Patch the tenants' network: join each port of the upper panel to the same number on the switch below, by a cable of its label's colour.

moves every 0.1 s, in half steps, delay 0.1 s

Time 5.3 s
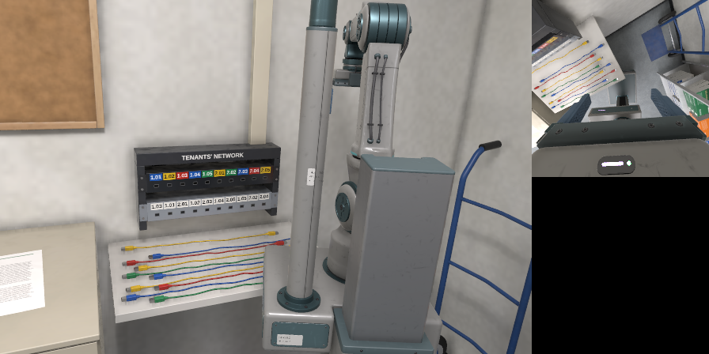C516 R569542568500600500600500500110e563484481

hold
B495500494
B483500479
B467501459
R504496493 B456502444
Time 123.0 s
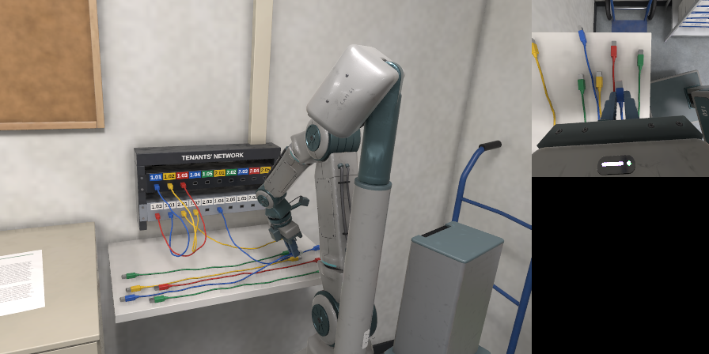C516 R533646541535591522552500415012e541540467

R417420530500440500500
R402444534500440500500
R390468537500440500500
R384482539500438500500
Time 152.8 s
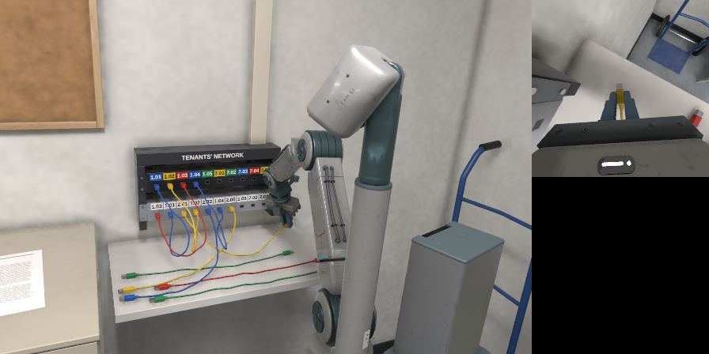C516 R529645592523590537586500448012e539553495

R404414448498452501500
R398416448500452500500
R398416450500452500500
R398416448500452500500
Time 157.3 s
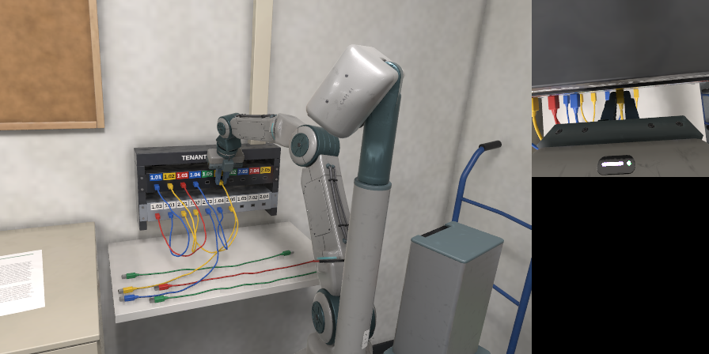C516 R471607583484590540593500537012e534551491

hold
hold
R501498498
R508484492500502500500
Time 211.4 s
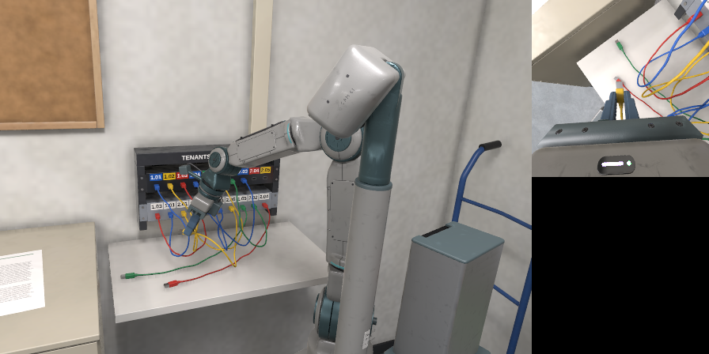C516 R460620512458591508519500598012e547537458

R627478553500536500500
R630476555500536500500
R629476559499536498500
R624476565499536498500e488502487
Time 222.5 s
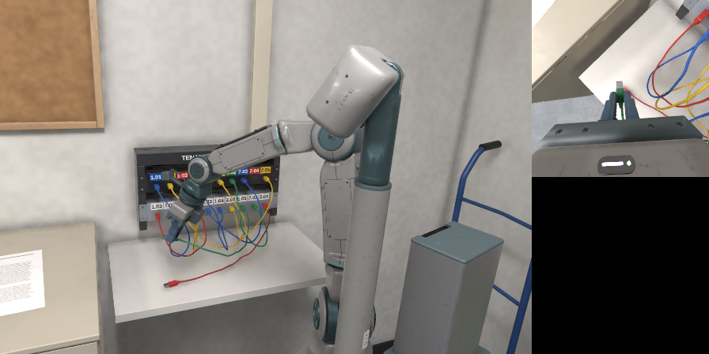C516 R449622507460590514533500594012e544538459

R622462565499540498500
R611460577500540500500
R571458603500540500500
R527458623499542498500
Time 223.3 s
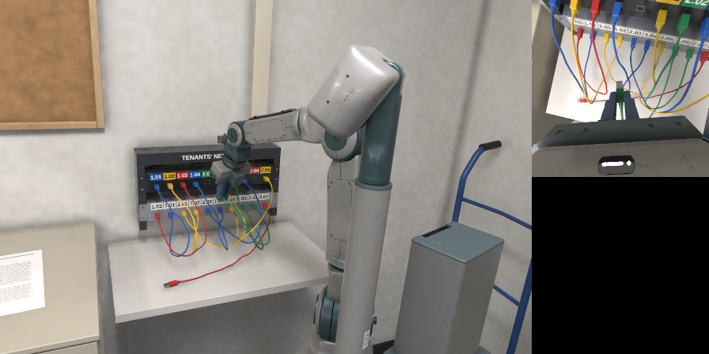C516 R474605546475591533580500561012e549538464

R455502606502532499500
R464514585502526499500
R474518555502516501500
R483518534
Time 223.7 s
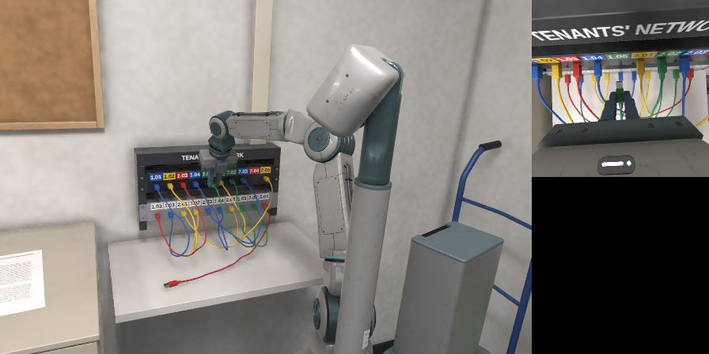C516 R465604569484591538592500540012e541548488

R494510516500502500500
hold
R499500498500500500500
R499500498
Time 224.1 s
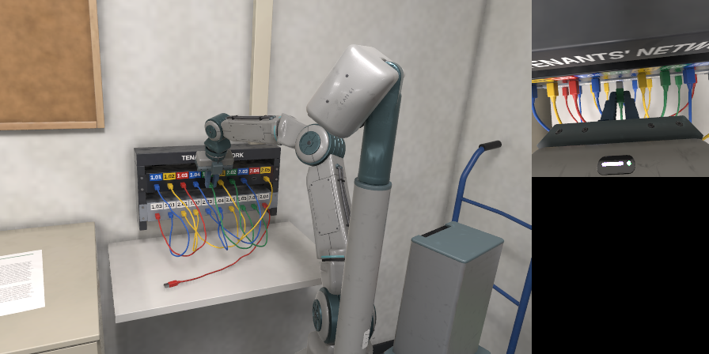C516 R463607574485591539593500537012e538551493

hold
hold
R497500505
R494500510
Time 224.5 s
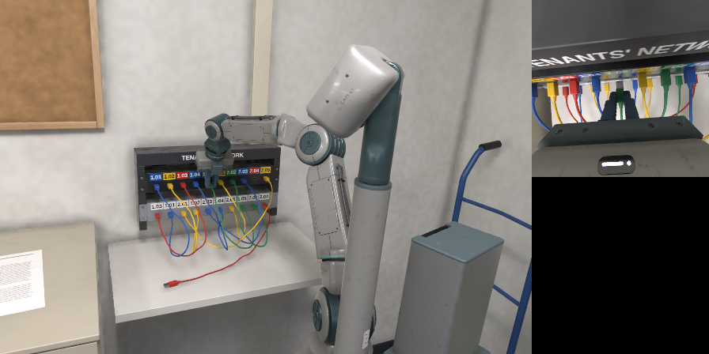C516 R463607573484591539593500537012e538551492

R493500512
R495500512
R495500512
R496500509
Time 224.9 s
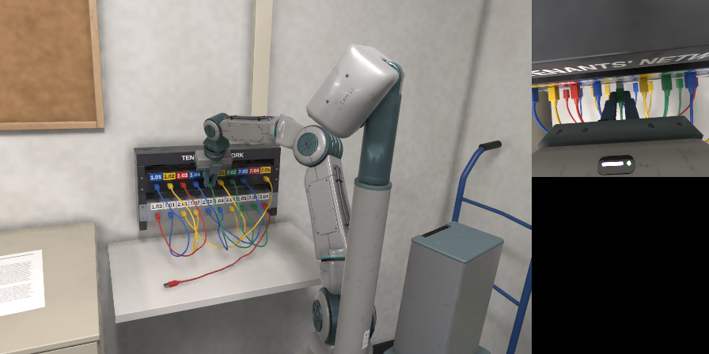C516 R462607576484591539593500537012e537553494

R497500505
hold
hold
R496500509502500501500
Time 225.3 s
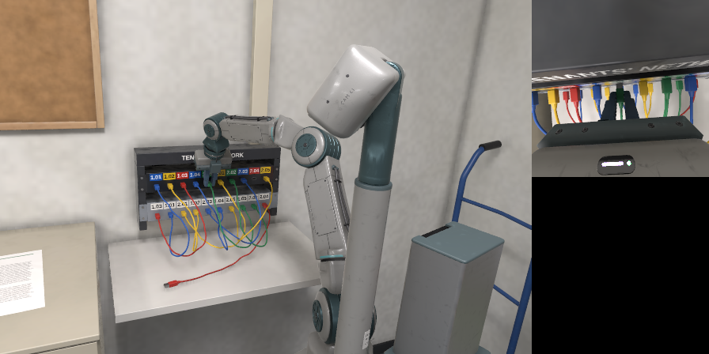C516 R462607577485591539593500537012e536554496

R494500514
R492500517502500501500
R493500519
R491500519505500503500
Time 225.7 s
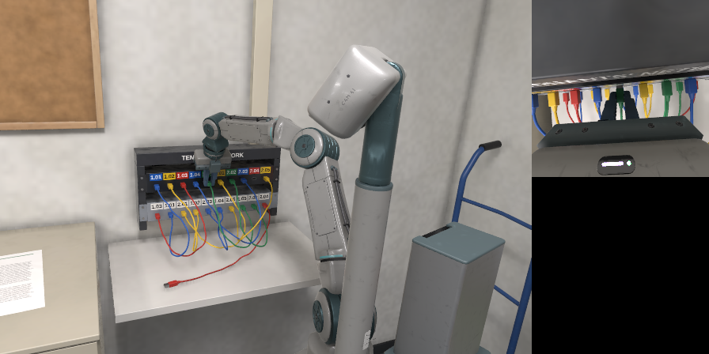C516 R461607578485591539593500537012e535555497

R491500521
hold
hold
R498500507503500503500
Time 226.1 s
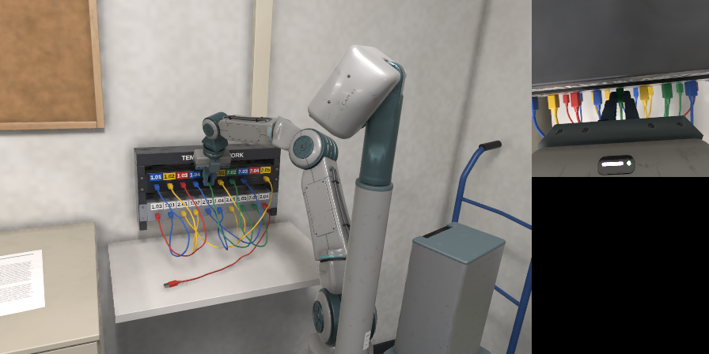C516 R461607579485591539593500537012e535555497

R499500498501500502500
R501500498
hold
hold
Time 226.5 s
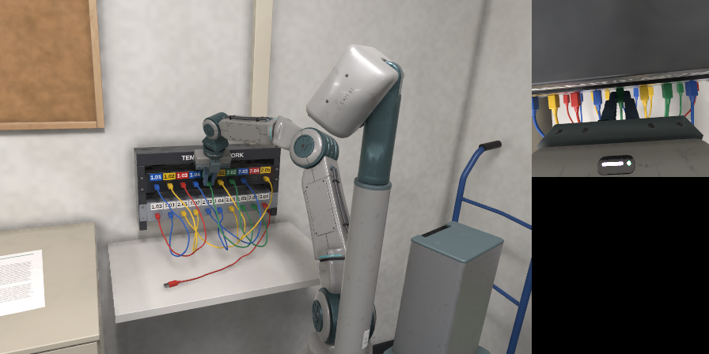C516 R461607579484591539593500537012e535555497

hold
R500500500500500500510
R500500500500500500509
R501498498
R503484489500498500500
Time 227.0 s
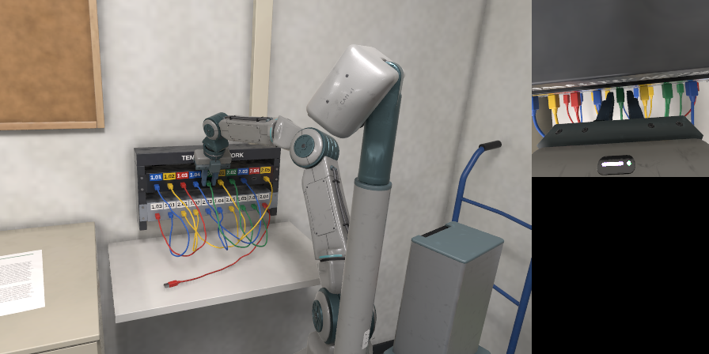C516 R461607579484590540593500537021e535555497

R505468474500494500500
R502464439500478500500e531470464
R498470405500460500500e547460445
R495482379500446500500e553456431
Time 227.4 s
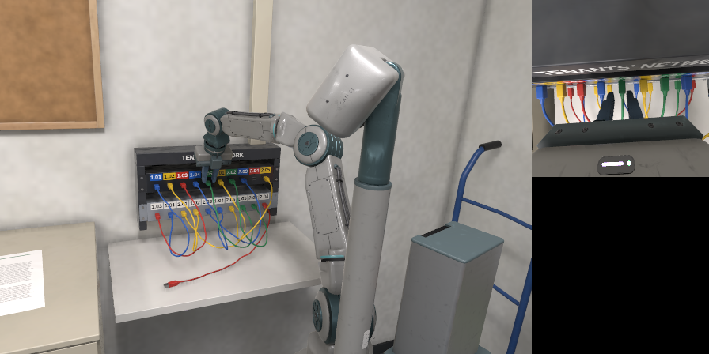C516 R461602572481590538590500543021e538551492

R490494368500440500500e550458426
R486502363500438500500
R488504362500436500500
R488504362498436501500
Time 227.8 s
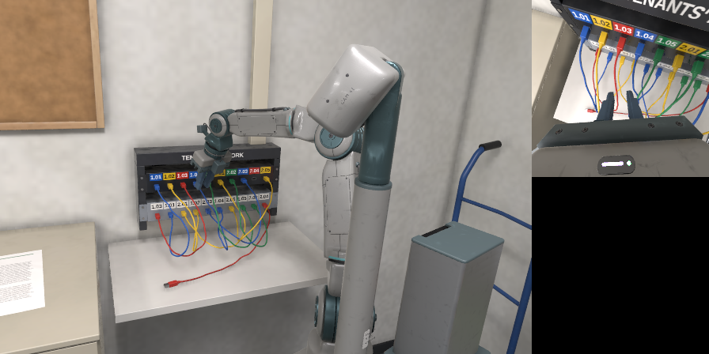C516 R459600546468590528566500575021e548542477

R489506364498436501500
R485520367498436499500e517488451
R484540376499436498500e523498487
R485574409498436501500e526512547
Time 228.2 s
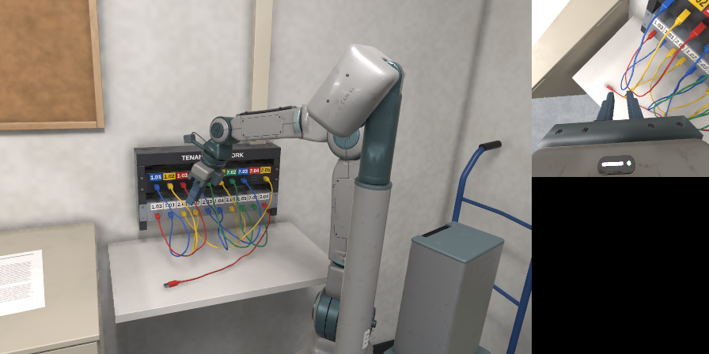C516 R456603518459591511526500597021e552538462

R486604442498436501500e520530598
R482626474498436501500e503550636
R484632494500438500500e488566647
R485630504500442500500
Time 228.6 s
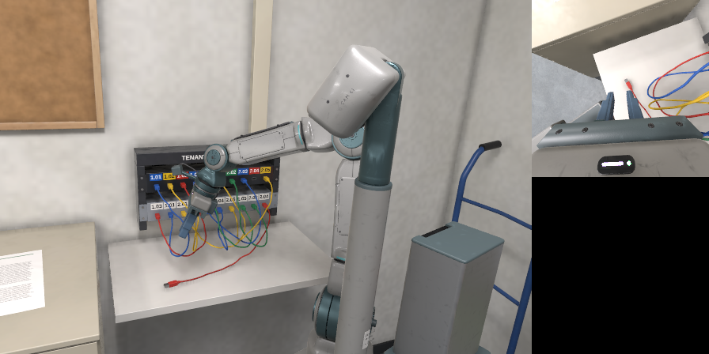C516 R453622504459591492480500598021e556543479

R484620511500450500500
R483598519500468500500
R483574528
R486544531
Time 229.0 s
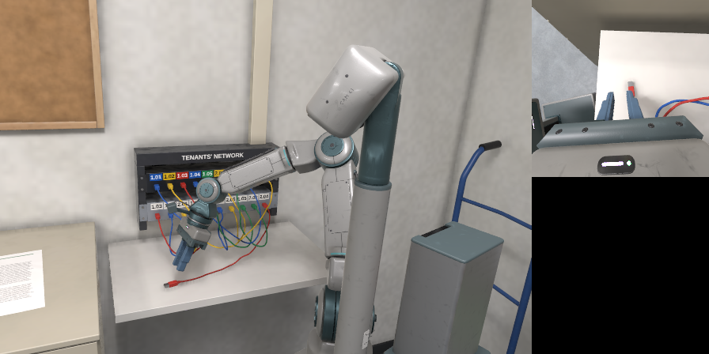C516 R450647506464591478448501585021e549559504

R487522529
R494506516500500500500
R497500505
hold
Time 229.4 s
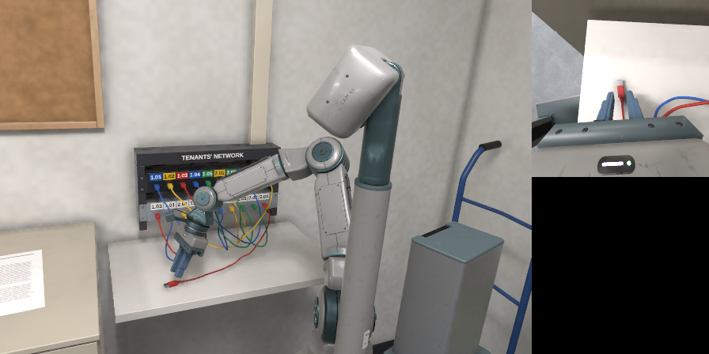C516 R447654512465591477447500585021e546563509

hold
hold
R495518497
R490536494501498502500
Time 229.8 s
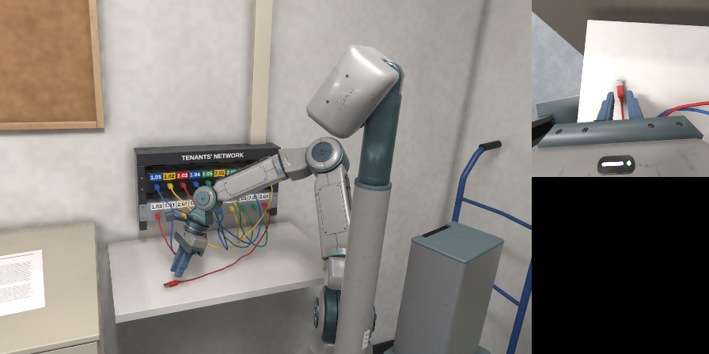C516 R447654512465591477447500585021e546563509

R492540494
R497530497
R500518500
R500508500500500500478
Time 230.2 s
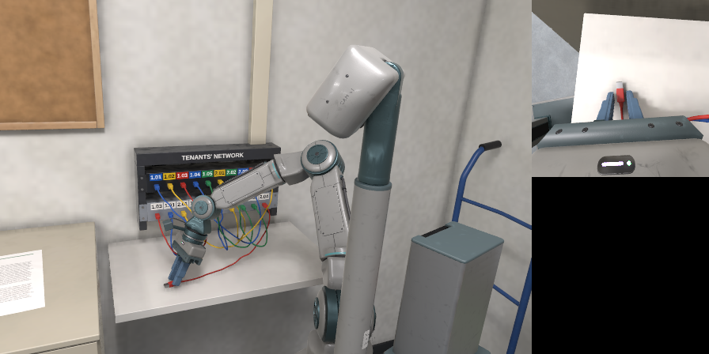C516 R446660511464590477446500584021e543566511

hold
hold
hold
hold
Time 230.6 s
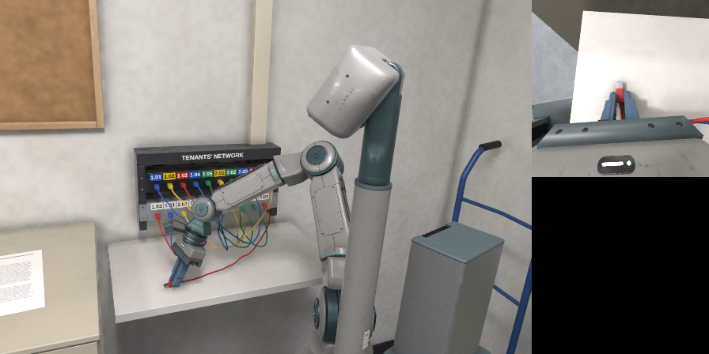C516 R446661510464590477446500584012e543567512

hold
R502480501502502499500
R512458499502504499500
R549448488500516500500
R578446482498528501500
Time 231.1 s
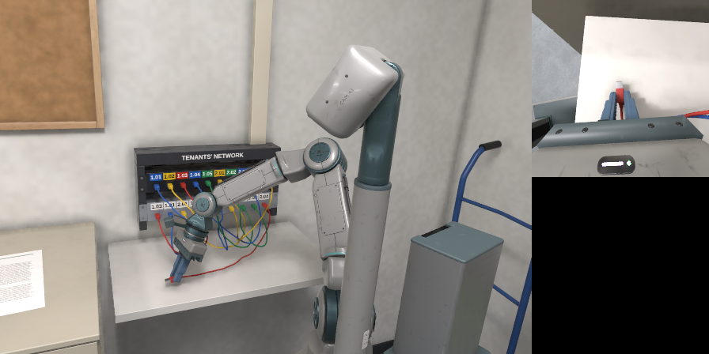C516 R448656510464591479448499585012e545564509

R554418487500538500500
R514388498499544498500
R515376515499546498500e528438392
R546384529498544501500e539448389
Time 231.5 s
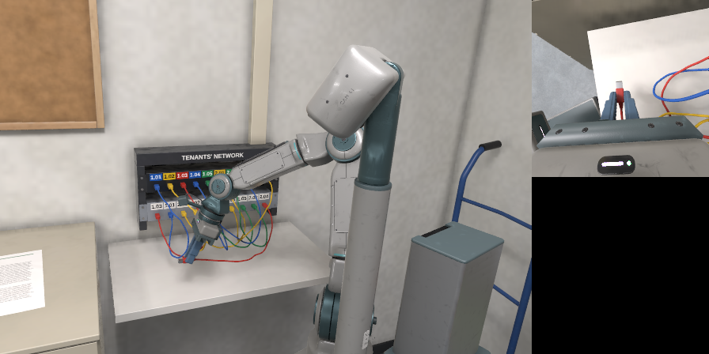C516 R456637509459591490474499597012e555549491

R573418538498540501500e540458393
R581454535500536500500e547478424
R590472539500534500500e572498461
R609472546500538500500e599514482
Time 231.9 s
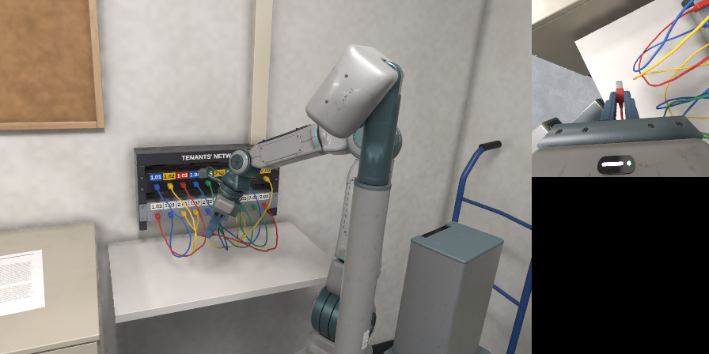C516 R471623515458591502503499600012e564541470

R623470553500542500500e608522478
R630470555500546500500
R632470556500546500500
R628470564500546500500
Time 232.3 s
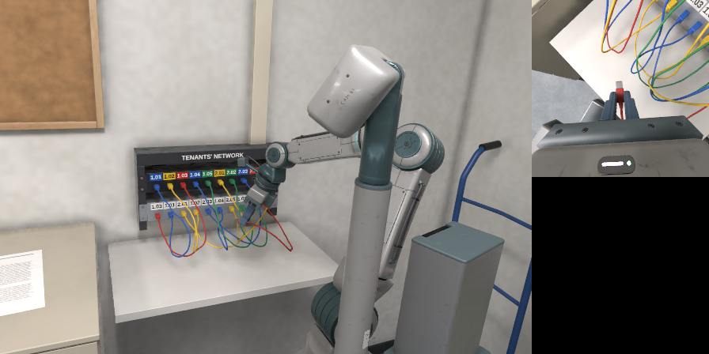C516 R496617526460590514533500594012e584544464

R619468576499548498500
R578466600499548498500e467484486
R534466621499548498500
R494472618499540498500
